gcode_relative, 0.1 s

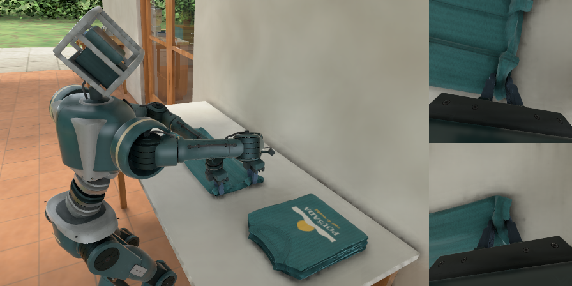R 583 -264 17, 10 -1 -99, -34 -94 -2, 25. L 415 -214 18, 23 -6 -97, -33 -95 -1, 22. Base. Camera -393 -865 757, 68 58 -45, 67 -74 6

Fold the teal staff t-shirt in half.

T1 G91 G1 X0.0 Y0.0 Z0.0 A0.0 B0.0 C0.0 S25.9
T2 G91 G1 X0.0 Y0.0 Z0.0 A0.0 B0.0 C0.0 S24.0
